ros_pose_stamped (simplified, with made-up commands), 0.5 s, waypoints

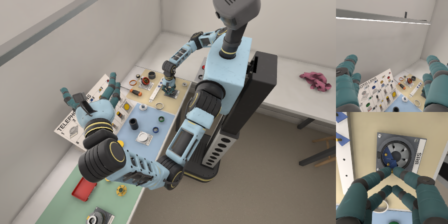R 352 -105 56, 1 0 -100, -99 -12 -1, 1, tips 18 -8 132, 19 9 132, -19 7 130, -19 -7 130. L 378 412 603, 69 -72 -7, -72 -69 6, 112, tips 19 66 131, 19 -66 131, -19 -66 131, -19 66 131. Base. Camera 70 616 937, 21 -52 -83, -93 -37 0
right_pose: {position: {x: 0.3522, y: -0.1053, z: 0.0560}, orientation: {x: -0.748, y: 0.664, z: -0.002, w: 0.002}}
right_gripper: {position: 0.0008}
right_thumb: {thumb_x: 0.0183, thumb_y: -0.0079, thumb_z: 0.1317}
right_index: {index_x: 0.0186, index_y: 0.0091, index_z: 0.1316}
right_middle: {middle_x: -0.0186, middle_y: 0.0065, middle_z: 0.1304}
right_ring: {ring_x: -0.0186, ring_y: -0.0067, ring_z: 0.1304}
left_pose: {position: {x: 0.3781, y: 0.4120, z: 0.6034}, orientation: {x: 0.680, y: -0.269, z: 0.618, w: 0.288}}
left_gripper: {position: 0.1117}
left_thumb: {thumb_x: 0.0186, thumb_y: 0.0661, thumb_z: 0.1310}
left_index: {index_x: 0.0186, index_y: -0.0662, index_z: 0.1310}
left_middle: {middle_x: -0.0186, middle_y: -0.0662, middle_z: 0.1310}
left_ring: {ring_x: -0.0186, ring_y: 0.0662, ring_z: 0.1310}
base: {forward: 0.0000, left: 0.0000, turn_left: 0.000}

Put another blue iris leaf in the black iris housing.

right_pose: {position: {x: 0.3363, y: -0.1043, z: 0.0422}, orientation: {x: -0.807, y: 0.591, z: -0.003, w: 0.001}}
right_gripper: {position: 0.0001}
right_thumb: {thumb_x: 0.0182, thumb_y: -0.0036, thumb_z: 0.1301}
right_index: {index_x: 0.0186, index_y: 0.0030, index_z: 0.1291}
right_middle: {middle_x: -0.0186, middle_y: 0.0038, middle_z: 0.1293}
right_ring: {ring_x: -0.0186, ring_y: -0.0040, ring_z: 0.1292}
left_pose: {position: {x: 0.3780, y: 0.4119, z: 0.6035}, orientation: {x: 0.680, y: -0.270, z: 0.619, w: 0.287}}
base: {forward: -0.0002, left: 0.0000, turn_left: 0.000}
